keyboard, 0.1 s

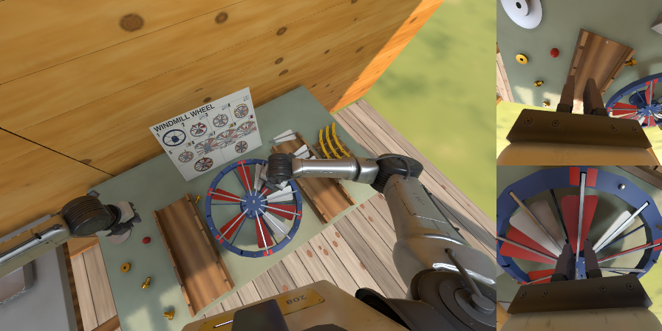R 96 678 189, -1 100 0, 87 0 -50, 18. L -391 606 39, 1 100 0, 79 -1 62, 18. Base. Head -15 69. Camera 801, 0 93 36, 100 0 0

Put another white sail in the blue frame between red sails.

R> d23 f2 w12 e6
